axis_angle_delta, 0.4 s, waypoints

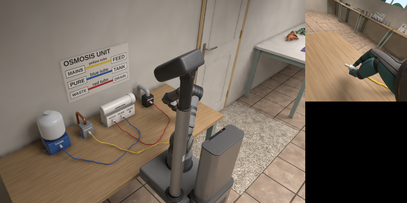R 333 -351 54, 16 -37 -91, -94 -34 -3, 3, tips 13 29 104, 13 50 105, 5 37 53. Base. Camera -494 697 1074, 62 -55 -56, -66 -75 2

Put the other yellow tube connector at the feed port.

position: 6.3 7.7 1.0; rotation: 0.14 -0.08 0.99 20.1; gripper: 0.0; thumb: 0.3 2.5 -1.1; index: 0.4 -2.4 -1.2; middle: 0.0 0.1 0.0
